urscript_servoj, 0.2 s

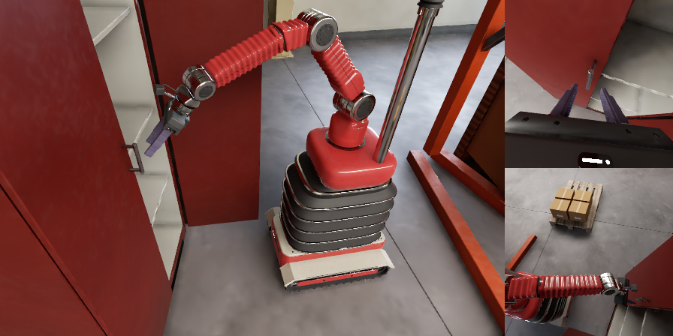R joints -18 31 77 -21 34 -148, 804 196 1045, 65 0 -76, -1 -100 -1, 56. Camera 630 1076 1685, -13 -74 -66, -98 18 0
servoj([-0.3136, 0.5487, 1.3367, -0.3697, 0.5995, -2.5784])
rq_move(143)

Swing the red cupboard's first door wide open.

servoj([-0.3099, 0.5685, 1.3238, -0.3735, 0.5919, -2.5747])
